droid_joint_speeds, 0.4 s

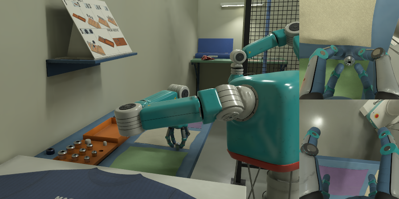R joints 131 62 -119 111 -58 65 146, 434 -213 142, 0 0 -100, 0 100 0, 126, tips 0 -73 123, 72 0 123, 0 72 123, -72 0 123. L joints 54 67 -45 137 -96 99 -19, 330 252 28, 0 -1 -100, -12 -99 1, 34, tips 0 24 123, 24 0 123, 0 -24 123, -24 0 123. Torso joints 315. Base. Camera -614 1024 488, 81 -54 -22, -56 -83 -1

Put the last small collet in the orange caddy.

[0.00, 0.00, 0.00, 0.00, 0.00, 0.00, 0.00, 0.00, 0.000, 0.000, 0.000, 0.000, 0.000, 0.000, 0.000, 0.000, 0.000, 0.000, 0.000, 0.000, -0.01, -0.01, -0.01, -0.01, -0.01, 0.00, -0.01, 0.76, 0.000, -0.008, 0.000, -0.006, 0.000, 0.000, 0.000, 0.010, 0.000, 0.010, 0.000, 0.000, 0.000, 0.000, 0.000, 0.000]
